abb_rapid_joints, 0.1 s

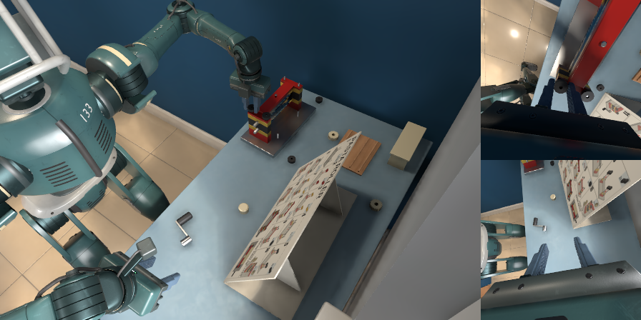R joints 102 45 -87 97 -56 75 -39, 458 -91 278, -7 57 -82, 100 5 -5, 50. L joints 102 108 -98 123 -91 95 114, 270 469 141, 0 0 -100, 99 14 0, 25. Torso joints 327. Base. Camera 764 -178 950, -40 45 -80, 81 59 -7
T_ROB_R: MoveAbsJ [101.8,44.5,-86.7,96.6,-56.1,75.2,-39.5], vmax, fine, tool0;
T_ROB_R: g_MoveTo 50.3;
T_ROB_L: MoveAbsJ [101.9,107.7,-97.9,123.4,-91.3,95.0,113.7], vmax, fine, tool0;
T_ROB_L: g_MoveTo 24.7;
Set_torso [327.0];
Set_base [0.0,0.0,0.0];

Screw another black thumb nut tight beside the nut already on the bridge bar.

T_ROB_R: MoveAbsJ [101.9,44.5,-86.7,96.5,-56.1,75.2,-39.5], vmax, fine, tool0;
T_ROB_L: MoveAbsJ [102.1,107.8,-97.9,123.4,-91.3,95.0,84.2], vmax, fine, tool0;
T_ROB_L: g_MoveTo 13.6;
